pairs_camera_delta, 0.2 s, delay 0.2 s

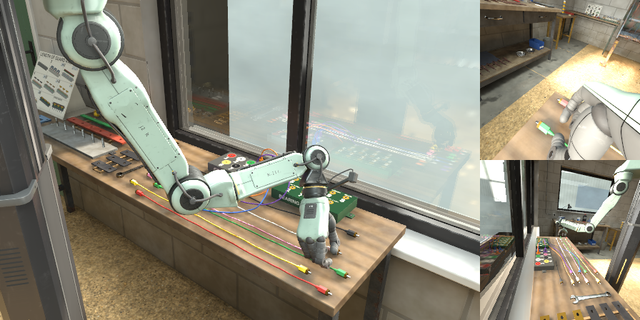R 235 256 1093, 37 87 32, -48 47 -74, 11, tips 22 35 129, 23 78 130, 8 52 89, -14 48 80. Base. Camera 742, 0 -90 -44

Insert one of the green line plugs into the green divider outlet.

position x=+3 y=+7 z=+0 rotation rx=+0.2 ry=+3.2 rz=+0.3 grip=+1 thumb thumb_x=+0 thumb_y=+0 thumb_z=+0 index index_x=+0 index_y=+0 index_z=+0 middle middle_x=+0 middle_y=+0 middle_z=+0 ring ring_x=+0 ring_y=+0 ring_z=-1 | base forward=+0 left=+0 turn_left=+0.0
